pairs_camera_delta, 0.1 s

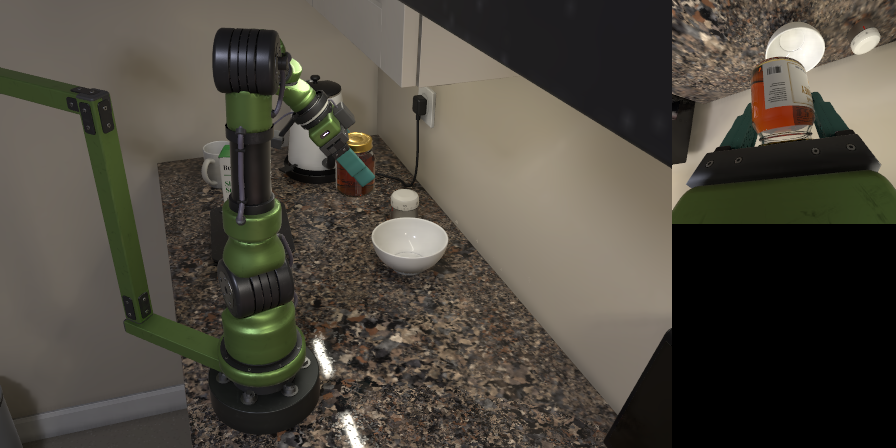R 46 -102 1170, 63 64 44, -7 -52 85, 72. Camera 763, -1 -86 -52

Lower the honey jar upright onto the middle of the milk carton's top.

position x=-43 y=-33 z=+15 rotation rx=-0.1 ry=-3.8 rz=-2.3 grip=-22
